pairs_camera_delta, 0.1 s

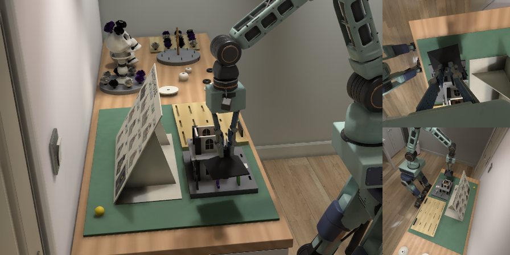R 94 57 1558, 3 90 43, -97 13 -20, 16. Base. Camera 918, -4 -90 -43

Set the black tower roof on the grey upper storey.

position x=-12 y=-46 z=+20 rotation rx=+0.4 ry=+1.5 rz=+0.3 grip=-16 | base forward=+0 left=+0 turn_left=+0.0
